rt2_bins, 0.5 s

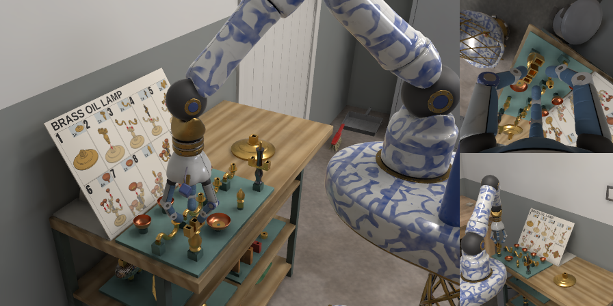R 388 366 128, 0 0 -100, 99 11 0, 34, tips 0 -25 146, 22 13 146, -22 13 146. Base. Camera -131 945 712, 51 -70 -49, -80 -59 1

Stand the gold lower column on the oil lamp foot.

0 127 127 110 128 128 128 194 128 125 130 132 130 130 124 130 130 128 128 128
